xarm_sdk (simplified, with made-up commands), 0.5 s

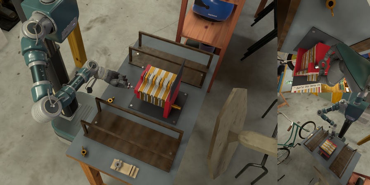R 465 -49 949, 99 10 2, -3 42 -91, 15, tips 17 25 107, 18 67 108, 6 45 65, -10 42 58, -22 41 52. Base. Camera 834 -763 2048, -23 52 -82, 91 41 0
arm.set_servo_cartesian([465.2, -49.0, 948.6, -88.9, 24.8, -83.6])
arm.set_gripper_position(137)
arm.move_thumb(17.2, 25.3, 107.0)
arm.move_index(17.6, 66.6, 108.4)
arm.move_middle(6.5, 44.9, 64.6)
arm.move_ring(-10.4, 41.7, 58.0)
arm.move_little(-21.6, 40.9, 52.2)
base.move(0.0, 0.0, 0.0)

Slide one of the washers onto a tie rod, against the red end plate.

arm.set_servo_cartesian([478.6, -49.1, 949.3, -90.5, 24.8, -86.0])
arm.set_gripper_position(1)
arm.move_thumb(17.0, 28.1, 105.5)
arm.move_index(18.3, 61.7, 106.6)
arm.move_ring(-10.6, 41.9, 57.8)
arm.move_little(-20.9, 41.0, 52.7)
base.move(0.1, 0.2, 0.0)
